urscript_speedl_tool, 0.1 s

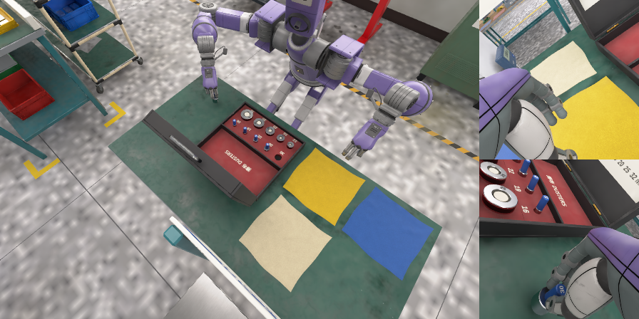R -128 856 785, 0 100 0, 7 0 -100, 7, tips 15 34 124, 24 56 125, 6 56 125, -10 42 56. L 398 727 404, 0 100 0, 66 0 75, 40, tips 15 -19 124, 24 -74 125, 7 -74 125, -10 -40 66. Base. Camera 919, -1 89 45, 100 1 0

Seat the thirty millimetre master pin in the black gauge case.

speedl(in_tool([0.008, 0.012, -0.174, 0.00, 0.00, 0.00]), a=5) # right
rq_move(255) # right
set_thumb([0.000, -0.010, 0.010]) # right
set_index([0.000, 0.000, 0.000]) # right
set_middle([0.000, 0.010, 0.010]) # right
set_ring([0.000, 0.000, 0.000]) # right
speedl(in_tool([0.000, 0.000, 0.000, 0.00, 0.00, 0.00]), a=5) # left
rq_move(149) # left
set_thumb([0.000, 0.000, 0.000]) # left
set_index([0.000, 0.000, 0.000]) # left
set_middle([0.000, 0.000, 0.000]) # left
set_ring([0.000, 0.000, 0.000]) # left
set_base([0.000, 0.000, 0.00])
